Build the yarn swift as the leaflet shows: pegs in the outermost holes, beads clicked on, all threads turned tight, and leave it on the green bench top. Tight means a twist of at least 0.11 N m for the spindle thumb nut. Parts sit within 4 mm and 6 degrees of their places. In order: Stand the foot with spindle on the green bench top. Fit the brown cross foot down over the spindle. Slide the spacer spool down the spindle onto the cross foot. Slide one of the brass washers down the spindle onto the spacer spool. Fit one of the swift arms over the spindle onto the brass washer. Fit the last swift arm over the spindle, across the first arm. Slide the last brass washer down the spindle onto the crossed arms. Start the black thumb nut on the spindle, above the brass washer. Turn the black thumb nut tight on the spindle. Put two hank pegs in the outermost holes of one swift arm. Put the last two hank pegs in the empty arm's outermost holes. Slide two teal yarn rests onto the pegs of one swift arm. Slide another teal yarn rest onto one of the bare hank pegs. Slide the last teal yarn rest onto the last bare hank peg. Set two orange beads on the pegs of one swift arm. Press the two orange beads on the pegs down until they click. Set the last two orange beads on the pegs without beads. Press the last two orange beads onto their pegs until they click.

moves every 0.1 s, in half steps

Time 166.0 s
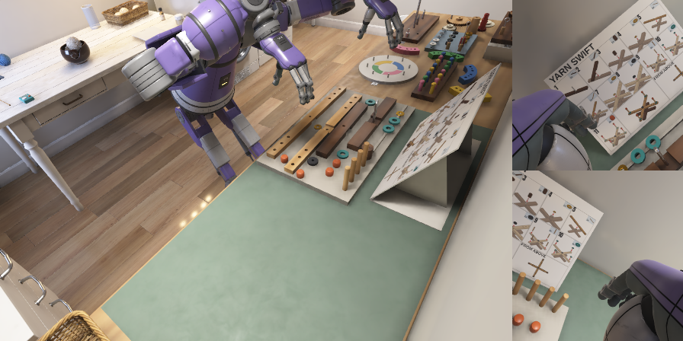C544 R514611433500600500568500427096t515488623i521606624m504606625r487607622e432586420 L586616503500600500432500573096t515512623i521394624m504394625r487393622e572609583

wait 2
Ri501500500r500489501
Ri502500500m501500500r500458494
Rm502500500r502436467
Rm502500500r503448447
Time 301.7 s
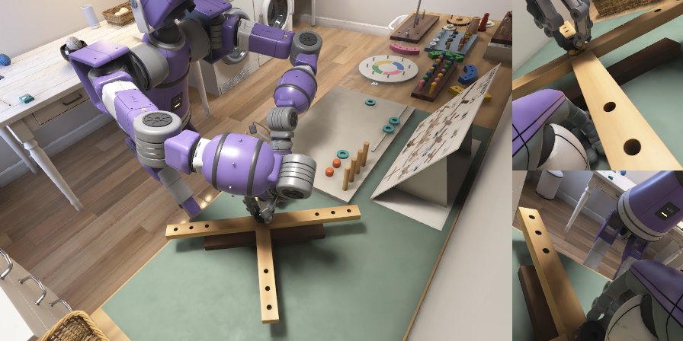C544 R489660372499600501433498574029t515525625i524568626m506568626r490540566e442601378 L496683408483598499495500600020t515471624i524436625m506435625r490460566e530618501

Rt503532487i498484494m500487493
R500502498500510500500t504537484i498480494m499483493r500500497
R500504500500528500500t504537484i497478493m499481493r500500497
R498506500500558500500t505536484m499481493
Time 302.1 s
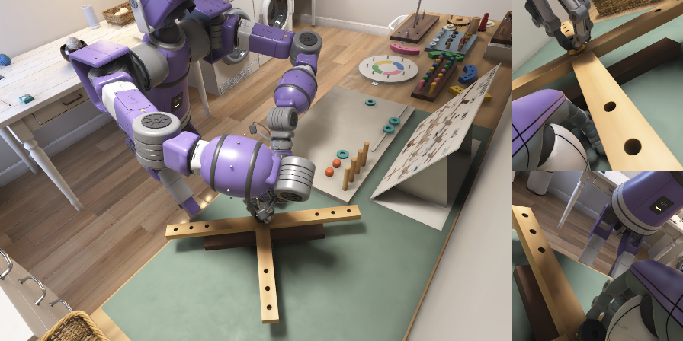C544 R489661372499600501440499580025t514528624i525568625m506567624r490540562e441601377 L496683408483598499495500600020t515471624i524436625m506435625r490460566e530618501

R498506500499588498500m500482493r500500497e432500457
R500506500500606498500t505533486i497481494m500484494r500501497
R500506500500612500500t505530488i498482494m500486494e396494455
R500506500500614500500t504528489i498484495m500487495r500501497
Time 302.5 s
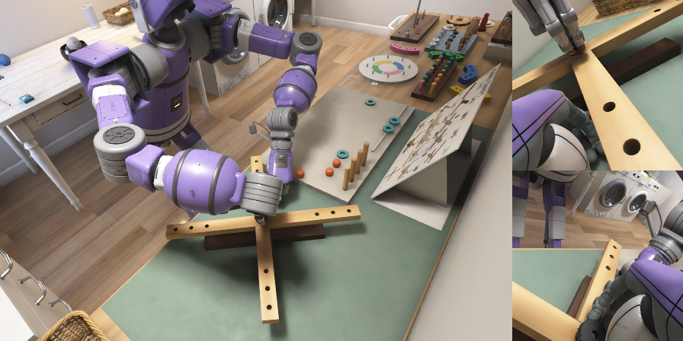C544 R489661372500600500498500600025t515527624i523568625m506567624r490541559e423601368 L496683408483598499495500600020t515471624i524436625m506435625r490460566e530618501

R498506500500612498500t503526491i498485496m500489496e384490470
R498504500500612498500t503525491i498486496r500501498
R500504498500612498500e403470491
R500506500501598496500t503525492m499490497r500501499e433458498
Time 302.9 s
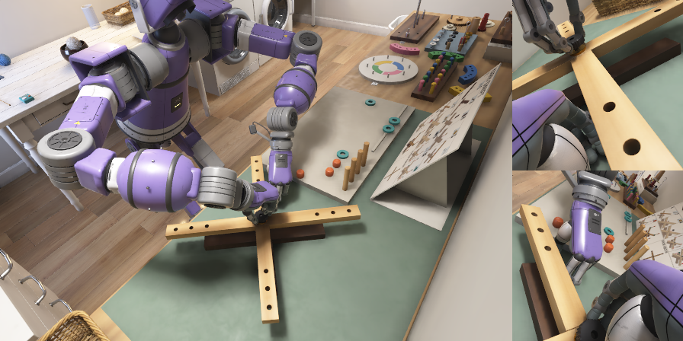C544 R489661371499600500579501561026t515527624i524568625m507567624r490542556e401596363 L496682408483598499495500600020t515471624i524436625m506435625r490460566e530618501

R500506500501580496500t503526491i498485496m499489496
R500504500500568498500t503528490m499488496
R500504500502562500500
R500506502502560500500i497484495e493484503
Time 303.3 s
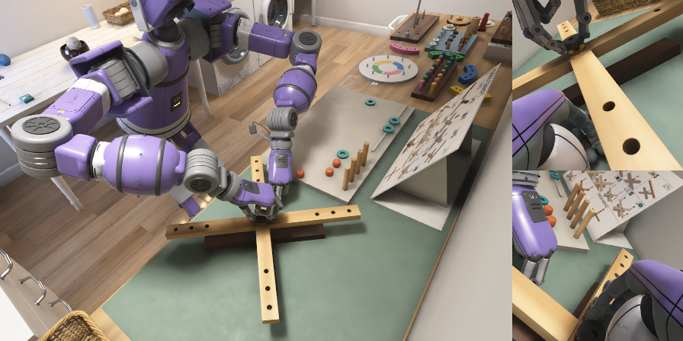C544 R489661371500600500599499512025t515527624i525568625m506566624r490543556e395588364 L496683408483598499495500600020t515471624i524436625m506435625r490460566e529617501

R500506502500562500500e496510499 Li500500501
R500504502500562500500i497485495m500489496e497530495
R502506500500572500500
R502504499498588500500 Li499500500
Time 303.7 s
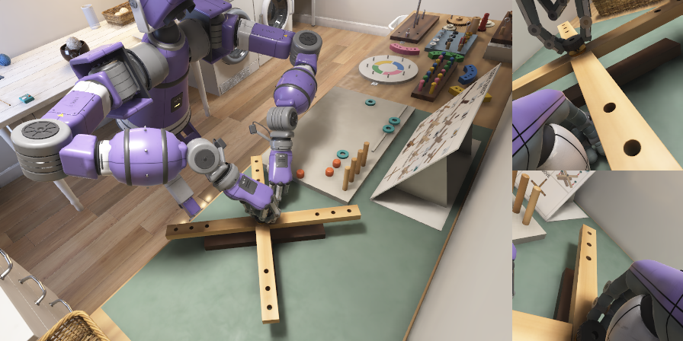C544 R489661372501600501594500465025t515527624i523567625m506567625r490543556e395592364 L496682407483598499495500600020t515471624i524436626m506435625r490460566e530618501

R502504500498600500500
R502504499498606500500t504529489i498484495m500488495
R502504499500610500500e602500514
R502504499500612500500
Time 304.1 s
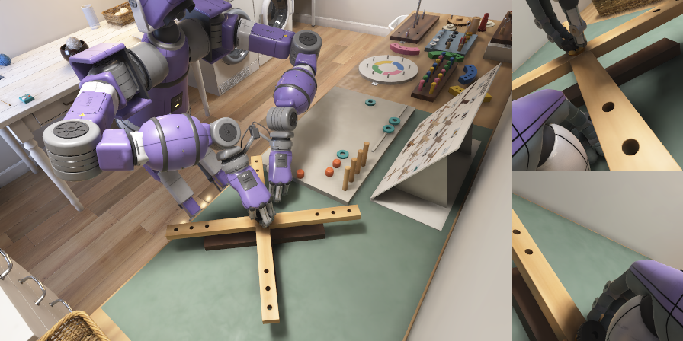C544 R489661372501600500543500410026t514526624i523567625m506566624r490543556e410593365 L496683408483598499495500600020t515471624i523436626m506435625r490460566e530618501

R502504499498612501500t505531488 Li501500499
R500504498498614501500e599516532
R500504498500612502500e592492538 Li501500500
R500504498500612502500e586470545
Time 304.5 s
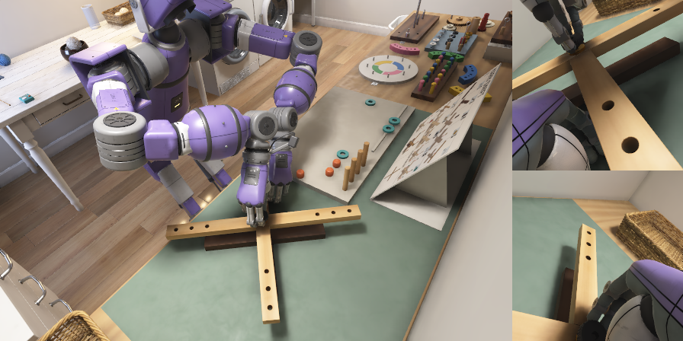C544 R489661372501600500461500408026t514526624i523567625m506566624r490543556e430594371 L496683408483598499495500600020t515471624i524436625m506435625r490460566e530618501

R500504498500610502500e577468547
R500502498500612502500e566482544
R500502498500596502500e547490536
R500502498500554500500
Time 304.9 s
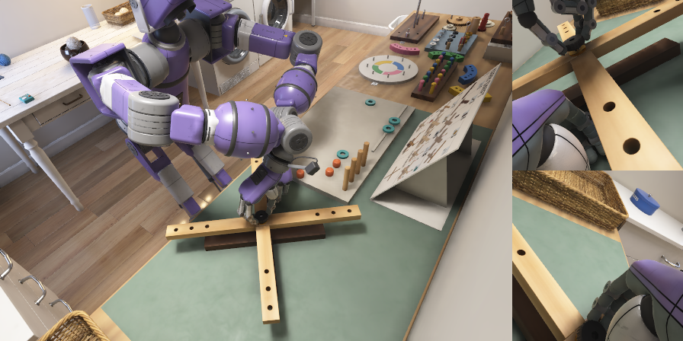C544 R489661372499600500408499461025t514526624i523567625m506567624r490543556e444589380 L496682408483598499495500600020t515471624i524436626m506435625r490460566e530618501

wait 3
Rt503519495i499490498m500492498
Rt501503500i500498500m500499500 Li499500500
Rt500499500i500501500m500501500
Rt500499500i500501500m500501500
Rt500499500i500502500m500502500
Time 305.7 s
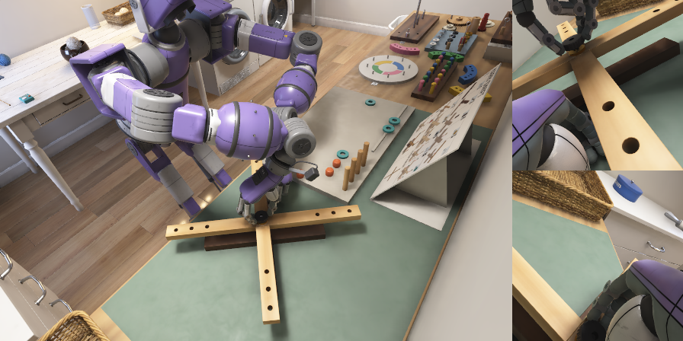C544 R489661372499600500405499468029t514524624i524569625m506568625r490543556e444589380 L496683408483598499495500600020t515471624i523436626m506435625r490460566e530618501

Rt500498500i500503500m500503500 Li501500500
Rt500492500i500508500m500508500r500499503
Rt501491500m500509500r500498506
Rt501494500m500506500r500498508
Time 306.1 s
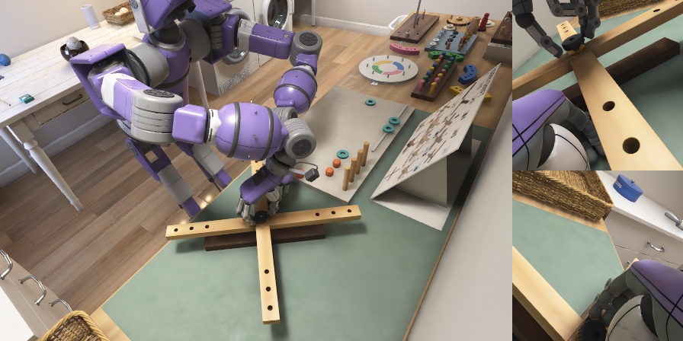C544 R489661372499600500405499468042t514518624i524576625m506575625r490542558e444589380 L496683408483598499495500600020t515471624i524436626m506435625r490460566e530618501

hold
R500498500500494500500r500499504
R502496499500480500500
R502496499500456500500r500500502
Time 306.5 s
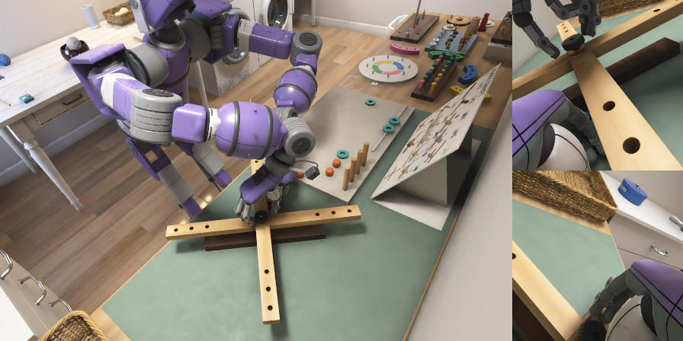C544 R489661371499600500408499461047t515516624i524577625m506577625r490540565e444588380 L496683408483598499495500600020t515471624i524436626m506435625r490460566e530618501

R500498498500424500500e476466490
R500500500500400500500
R500500500500392500500
R500500500500390500500
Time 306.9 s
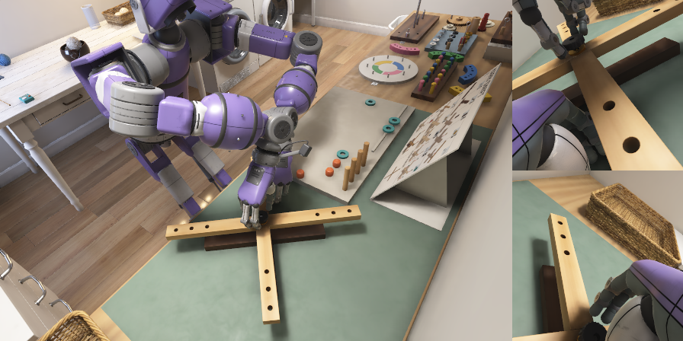C544 R489661371500600499444499417047t515516624i524577625m506577625r490540566e436582376 L496683408483598499495500600020t515471624i524436626m506435625r490460566e530618501

R498500500500392500500e424494464
R498500501500392500500
R500500502500390500500e397520459
R500500500500392500500
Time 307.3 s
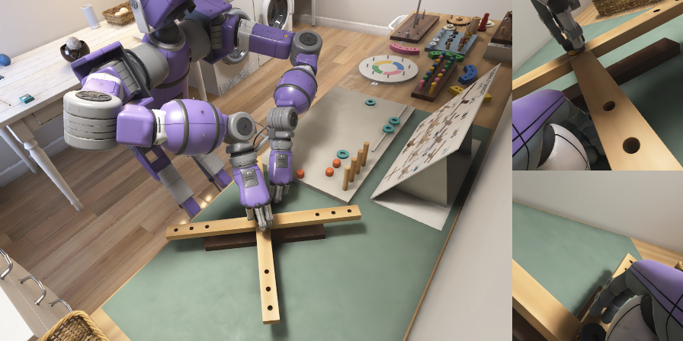C544 R489661372500600499534499406047t515516624i524577625m506577625r490540566e417582368 L496683408483598499495500600020t515471624i524436626m506435625r490460566e530618501

R500502498500394498500e395534475
R499500498500394498500
R499500498500406500500
R500498498502418500500
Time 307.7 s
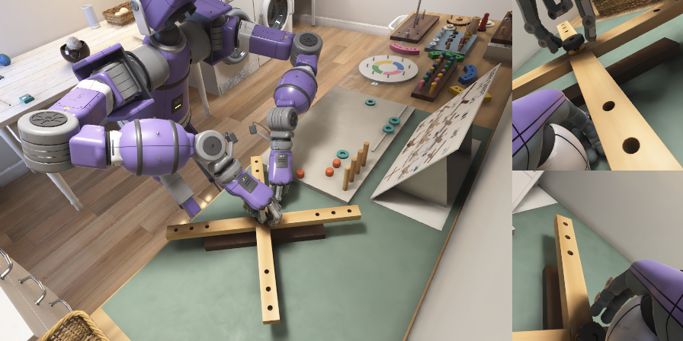C544 R489661372501600499586499449047t515516624i524577625m506577625r490540566e398587364 L496683408483598499495500600020t515471624i524436626m506435625r490460566e530619501

R500502498502428500500e477490501 Li499500500
R501500496500434498500
R501498496500438500500e491522496
R499502498500440500500
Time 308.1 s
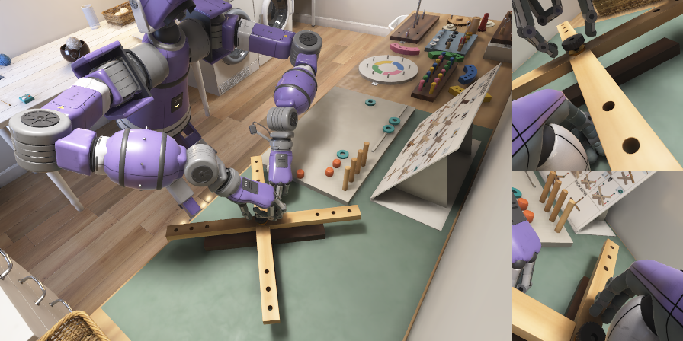C544 R489661371501600500600499499047t515516624i524577625m506577625r490540566e395588364 L496683408483598499495500600020t515471624i523436625m506435625r490460566e530618501

R499502498500434500500 Li501500500
R500500498500430500500
R502500500500422500500
R501500502500412500500
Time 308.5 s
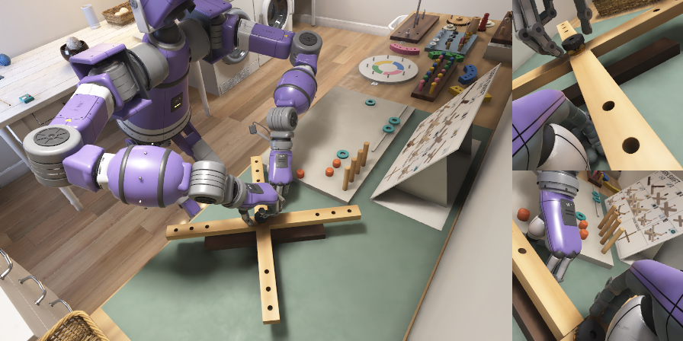C544 R489661371500600501584499554047t515516624i524577625m506577625r490540566e399596363 L496683408483598499495500600020t515471624i524436626m506435625r490460566e530618501

R501500502500396500500e584524508
R502500500500388500500
R502500500500390500500
R500502500498388501500e619506536
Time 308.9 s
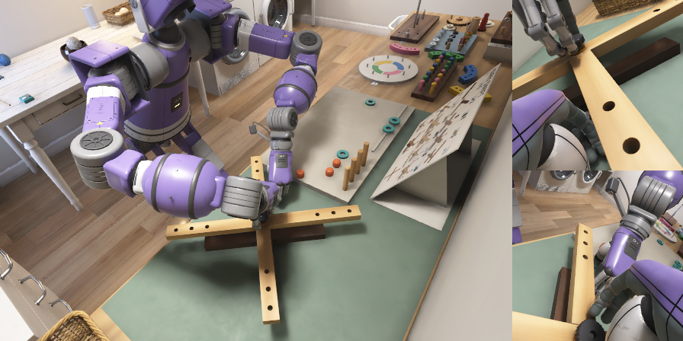C544 R489661371501600502520498598047t515516624i524577625m506577625r490540566e419601366 L496683408483598499495500600020t515471624i524436625m506435625r490460566e530618501

R500500500498390501500
R500498500498390501500
R500500500498396501500e581496548
R500500498495430503500
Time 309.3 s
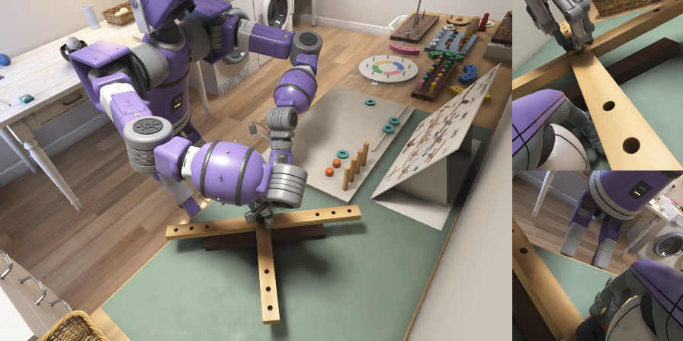C544 R489661372500600503444498583047t515516624i524577625m506577625r490540566e440602376 L496683408483598499495500600020t515471624i524436625m506435625r490460566e530618501

R501498496495472503500
hold
Rt500502500i500498500m500499501
R500500500498500500500t500508500i500492500m500493501
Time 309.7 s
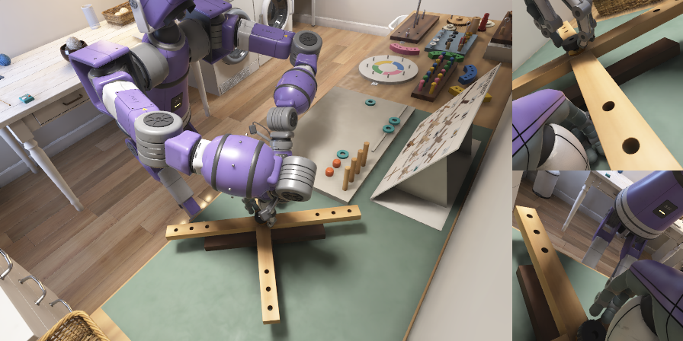C544 R489661371499600501434498575046t515516624i524577625m506577625r490540566e443601378 L496683408483598499495500600020t515471624i524436625m506435625r490460566e530618501

Rt500512500i500488500m500489500
Rt500511500i500489500m500488500
Rt500508499i500496499m500496499r500500499
Rt502519494i499491497m499492496r500500497
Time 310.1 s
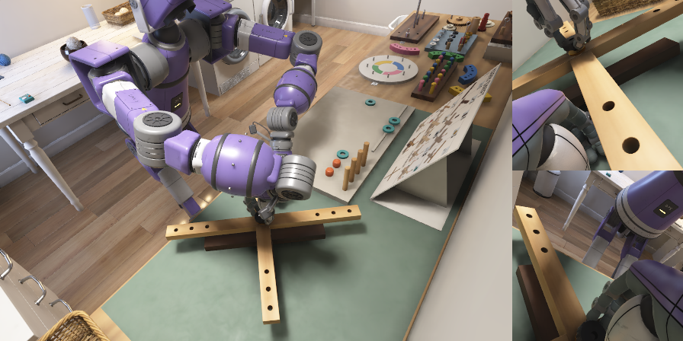C544 R489661371499600501434499575029t515525625i524568626m506569626r490540566e442601378 L496683408483598499495500600020t515471624i524436625m506435625r490460566e530618501

Rt503533487i498484494m499485493
Rt504535484i497481493m499483492r500500497
R500500500500502500500t504536484i497478493m500480492r500500497
R500502500500514500500
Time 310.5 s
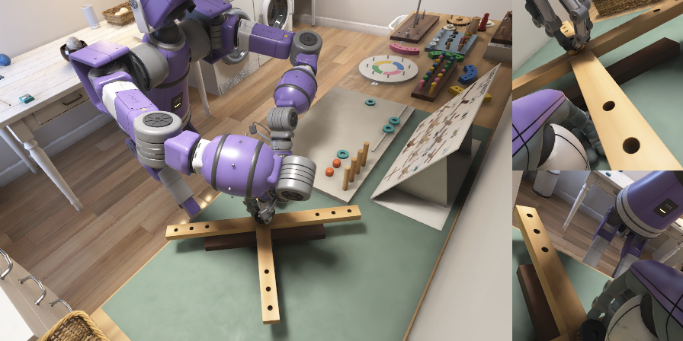C544 R489661371499600501434499575025t516528623i524568625m505568625r490540563e442601378 L496683408483598499495500600020t515471624i524436625m506435625r490460566e530618501

R500504500500532500500r500500497
R500506500500564500500t504534485i497480493m499482492r500501497
R500506500500594498500t504531488i497483495m499484494e426500456
R500506500500608498500t504527490i497485496m499486495r500501497
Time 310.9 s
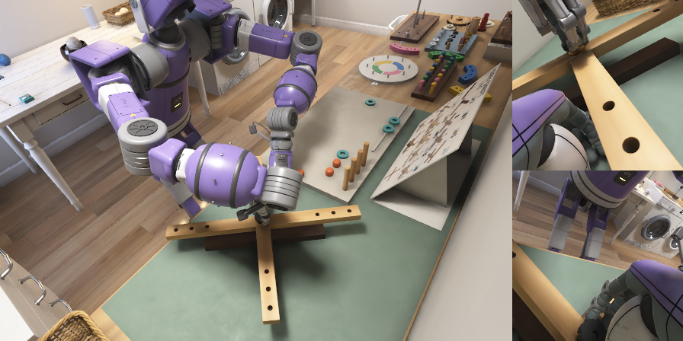C544 R489661371499600500464499593025t514528624i525567625m506567625r490541559e433602372 L496683408483598499495500600020t515471624i524436625m506435625r490460566e530618501

R498504500500612498500t504525492i496486496m500487496e388496453
R500504500500612498500t504523492i497487496m500488496r500501498
R500506500500614498500t504522493m500489496e385488473
R500506498502610499500t503521493i498488496r500501499 Li499500500
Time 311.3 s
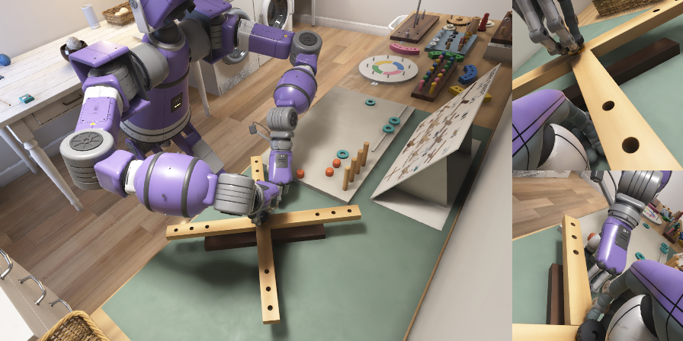C544 R489661371500600500544500590026t515527624i524567625m506568625r490542556e409599364 L496683408483598499495500600020t515471624i524436625m506435625r490460566e530618501

R500506498500606498500t503525492i497487496m500488496e419464493
R500504500500592498500t503527490i497485495m499487495
R500504500500576498500t504533487i497483494m499485494
R500506498500564498500t504534486i497482494m499484493e485464505 Li501500500
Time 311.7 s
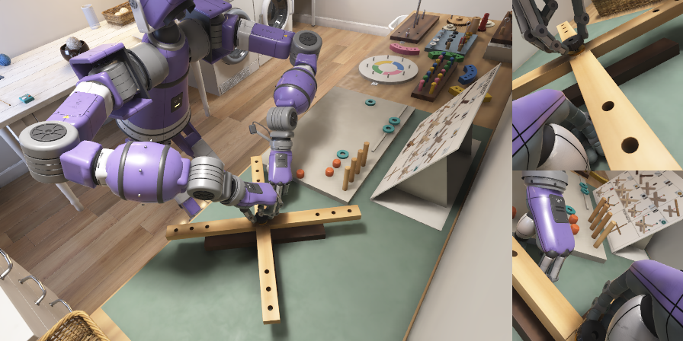C544 R489661371500600500595500533025t515527624i524567625m506567625r490543556e396592364 L496683408483598499495500600020t515471624i523436625m506435625r490460566e530618501

R500504500500564498500t505535485i497482494e491472504
R500504500500562498500m500484494e487494501
R500504500500560500500t505534486e493522496
R502504500500562500500t504532487i497483495m500485494e499534496 Le500496500
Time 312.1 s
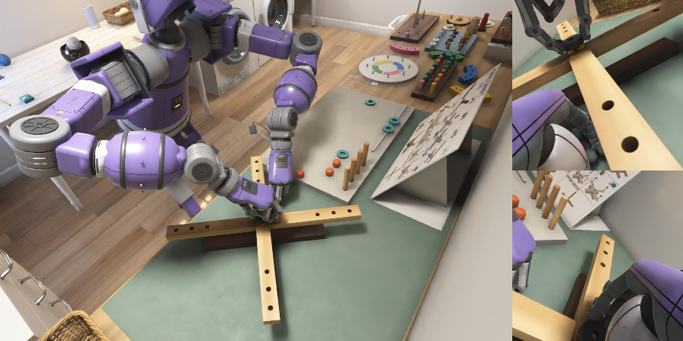C544 R489661371500600500599500487025t515527624i524567625m506567625r490543556e394590364 L496683408483598499495500600020t515471624i524436625m506435625r490460566e530618501

R502506500500576500500t504531488m500485494e514542495 Le500500500
R502504500498596500500t504529489i498485495m500487495
R502504499498606500500t504527490
R502504499498610500500t504526491i498486496m500488496
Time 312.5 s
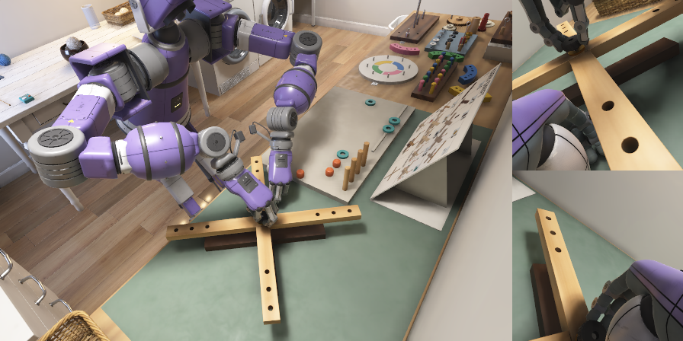C544 R489661372500600500577500436025t514527624i524567625m506567625r490543556e402596363 L496683408483598499495500600020t515471624i524436625m506435625r490460566e530618501

R502504499498612500500t504525492i498487497m500489496e600506513
R502504499498610500500i497488497e606496523
R500504498500612500500 Li499500500
R500504498500612502500t505524492m500490496e596494535
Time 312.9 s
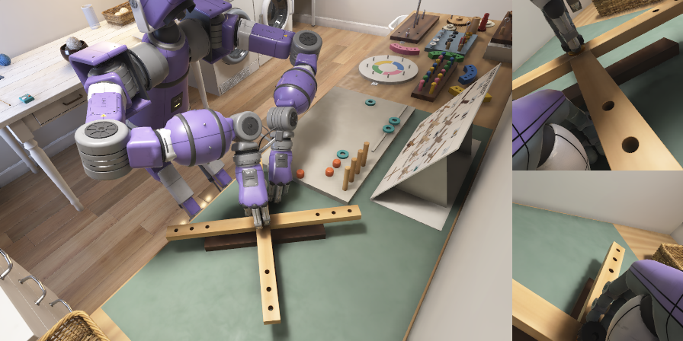C544 R489661371501600500496500400026t514526624i523566625m506567625r490543556e422597367 L496683408483598499495500600020t515471624i524436625m506435625r490460566e530618501

R500504500500614502500i498489497m500490497e593468543
R500504500500612502500t505526492e589452550
R500502500500584502500t506529490i498486496m500488496e561466539 Li501500500
R500502500500540502500t508529489i498486495m500486494
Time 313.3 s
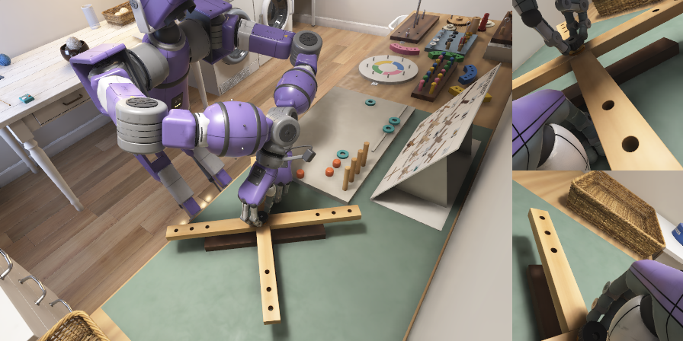C544 R489661371500600499428499430025t511527623i524566625m506568625r490543556e439590376 L496683408483598499495500600020t515471624i523436625m506435625r490460566e530618501

Rt510528490
R500502500500502500500t510527491i498487496m499486495
R500502500t511528490
R500502500500510500500
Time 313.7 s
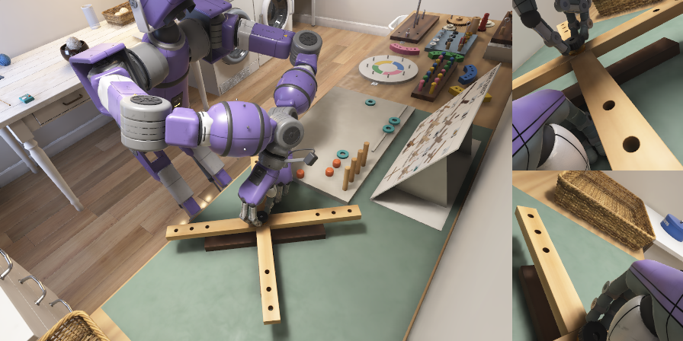C544 R489661371499600499425499433025t511527624i524566625m506568625r490543556e439590377 L496683408483598499495500600020t515471624i524436625m506435625r490460566e530618501

R500502500500524500500t511527491m500487495e514498510
R500502500500524500500t511526491
Rt511525492i497488496m500488495
hold
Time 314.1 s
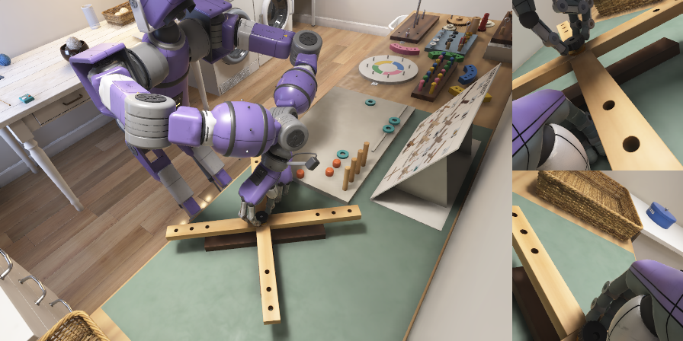C544 R489661371499600499418499443025t512527624i524566625m507568625r490543556e441590378 L496683408483598499495500600020t515471624i524436625m506435625r490460566e530618501

R500502500502502500500t512524492
hold
Rt512526491m499487495 Li500499500
R500502500500510500500
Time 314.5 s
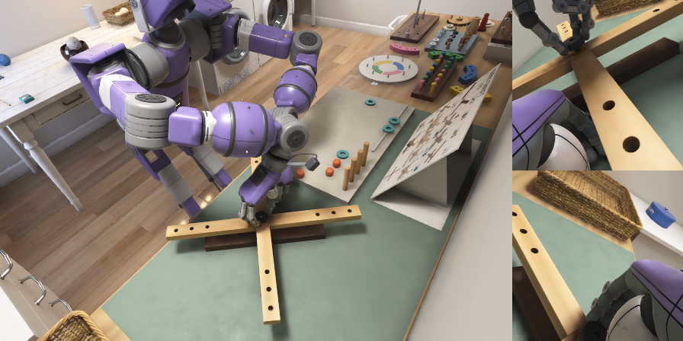C544 R489661371499600499418499443025t513527624i524566625m506568625r490543556e441590378 L496683408483598499495500600020t515471624i524436625m506435625r490460566e530618501

R500502500500524500500e514498510
R500502500500524500500t512527490i497487496
R500502502500514500500
hold
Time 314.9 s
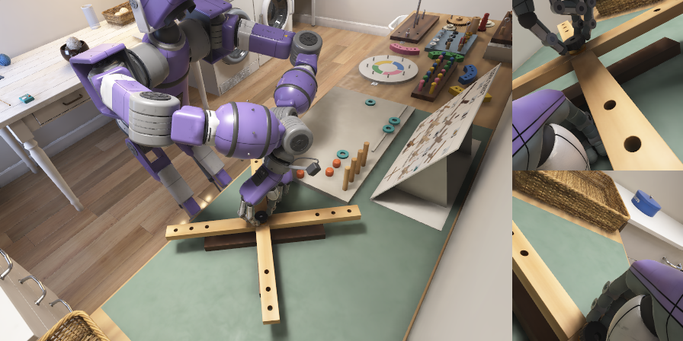C544 R489661371499600499411499454025t512527624i524565625m506568625r490543556e443590379 L496683408483598499495500600020t515471624i523436625m506435625r490460566e530618501

Rt513528490m499485495
Rt513527491 Lt500501500i501497500m500499500
Rt506513497i499494499m500493498 L506490499t500504500i501494500m500496500
Rt500499500i501500500m501500500 L516476500498498500500i501493501
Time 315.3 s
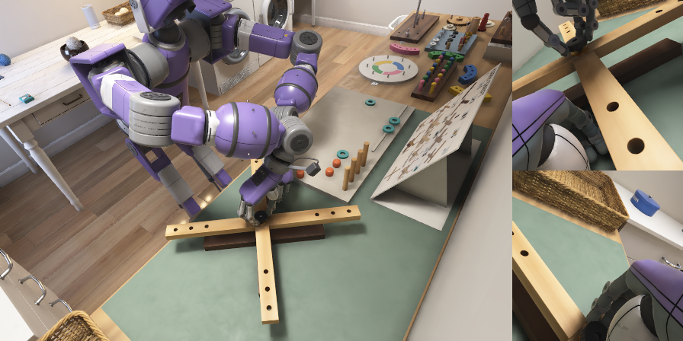C544 R489661371499600499411499454026t512526624i524566625m506569625r490543556e443590379 L497681407483598499495500600025t515473624i524433625m506433625r490460566e530617501

R501488502i500501500m500501500e500488502 L528454505497494497500
R501470502t501501500i499500500m500499500e500468508 L533434510495490495500i499500500e505484514
R509462506500494500500t501501500i499500500m500500499e505464512 L547434517496490493500e512460536
R518474510498482500500t501499500r500500501e509476513 L571450529494488492500e513456550
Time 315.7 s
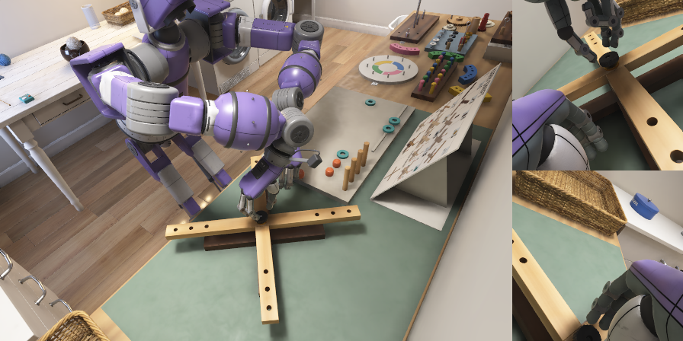C544 R490656372499600499412499452027t512526624i524566625m506569625r490543556e443585381 L506668410487599494488504599028t515474624i523431625m506431625r490460566e532612506

R527490517496472501500t501499500i500501500m500499500r500499505e517488516 L591466534494486492500i500501500
R534496520496466501500t502499500r500497506 L593474534496488493500
R538494521496464501500i500501500r500497507 L593470532496488493500
R536494523496464499500i500501500r500499505 L591470532496488493500
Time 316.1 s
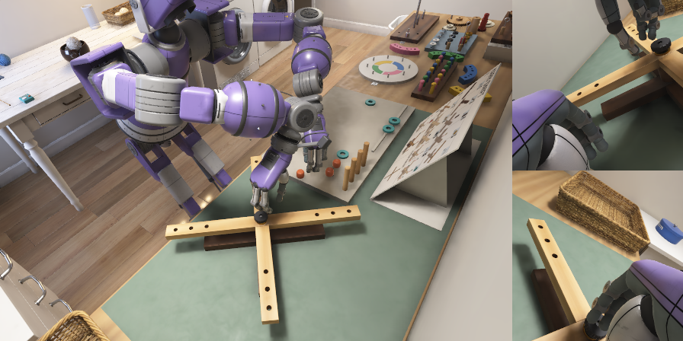C544 R498654376499600496427496431028t514525624i524567625m506568625r490540563e447583384 L526662417493599489479509597028t515475624i524431625m506431625r490460566e534606519

R538496523496464499500r500500504 L593470532494488492500
R538496523496462501500t501500501 L593472534494488492500
R538496523496462501500 L593472534496488493500e497482538
R538494521496462499500r500500501e514488518 L593470534496488493500
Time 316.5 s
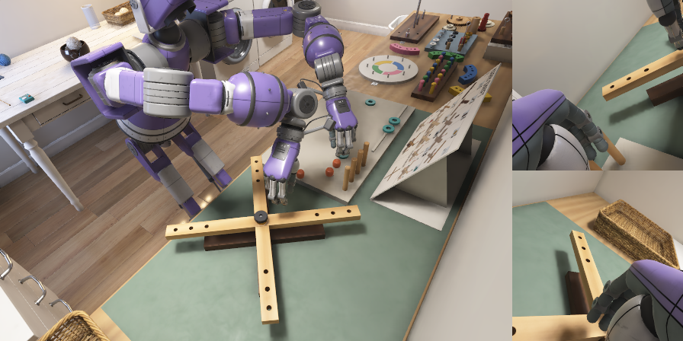C544 R506654381501600493450494414028t515525625i524568625m506568625r490540565e451581388 L547656425500599485471515595028t515475624i524432625m506431625r490460566e533604528

R536496521496464499500e514488518 L589470531494488490500
R536496523496464501500e512490517 L591472532494486490500
R538498523496462501500e509492514 L579476529496488493500
R538496523496462499500e506498508 L564482524497492495500
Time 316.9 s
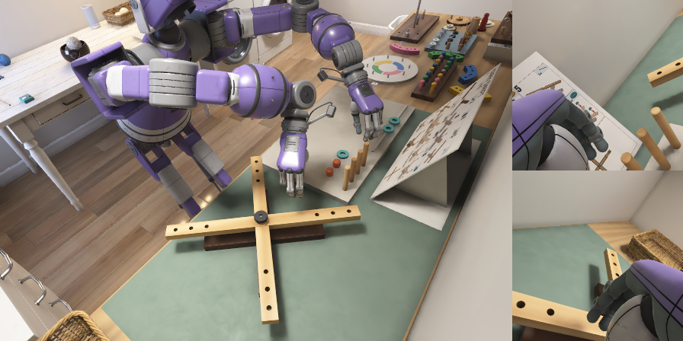C544 R513653386502599490473491404028t515525625i524568625m506568625r490540566e453579392 L563650431506598482464520591028t515475624i524432625m506431625r490460566e532601533

R536494521496464499500e502510499 L538488513499496498500
R536496521496464499500e504508501
R536496521496462501500e505500505 L502500500500498498500
R536494523496462501500e503502503
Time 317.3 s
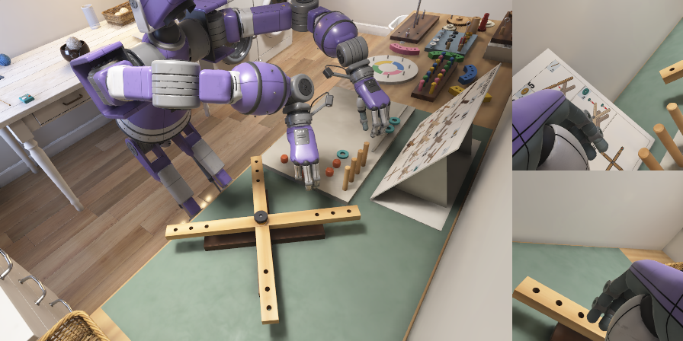C544 R522651391505599488503488401028t515525625i524568625m506568625r490540566e454580393 L568649432508598481462521590028t515475624i524432625m506431625r490460566e532601534

R537496525496462499500e503516497 L500500500
R538498523496464499500
R536496521496464499500
R536494523496462499500
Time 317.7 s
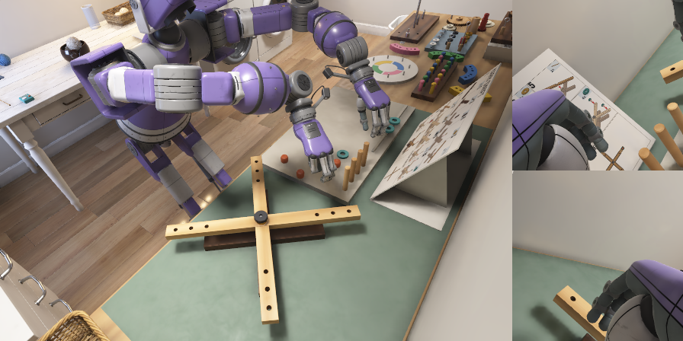C544 R530651396509599487530485406028t515525625i524568625m506568625r490540566e455582393 L569649432509598481462521590028t515475624i524432625m506431625r490460566e532601534

R536496523496462499500
R538496521496462501500
R538496521496462501500
R536496521496464499500
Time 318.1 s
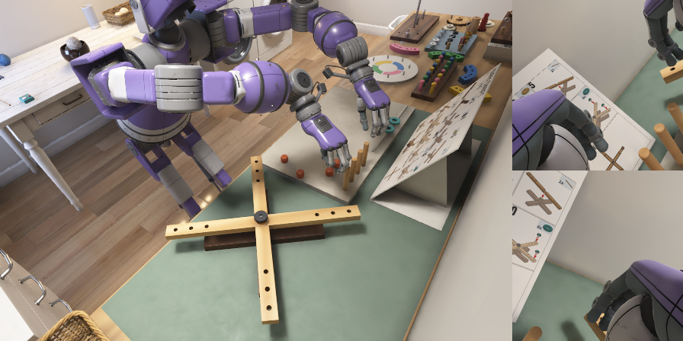C544 R539650401512598486556482419028t515525625i524568625m506568625r490540566e455582393 L569649432509598481462521590028t515475624i524432625m506431625r490460566e532601534

R534496520496464499500e500494502
R536496521496464499500
R533496518496468499500
R525498514498474500500
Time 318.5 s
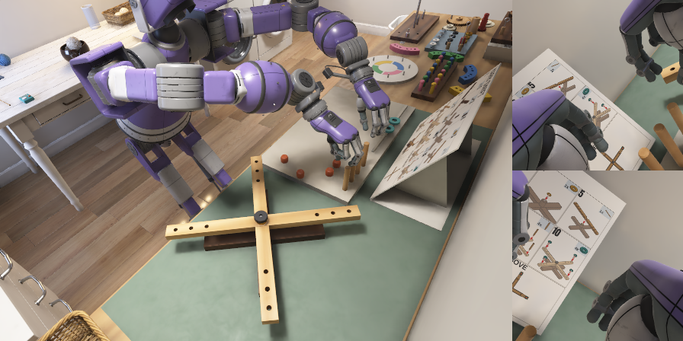C544 R546649405515598487574480436028t515525625i524568625m506568625r490540566e456582394 L568649432509598481462521590028t515475624i524432625m506431625r490460566e532601534

R514498510500484500500
R505500503
hold
hold
R504518509498498500500 L495514497500494502500
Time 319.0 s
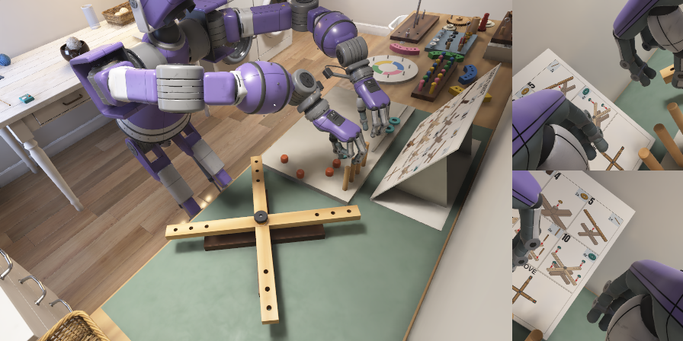C544 R547649406516598488577480440028t515525625i524568625m506568625r490540566e456582394 L568649432509598481462521590028t515475624i524432625m506431625r490460566e532601534

R506538516 L491530494498486501500
R507556514 L493552494500488500500
R503566507500500498500e512554501 L497566497500492500500
R500570500e509558498 L498576500
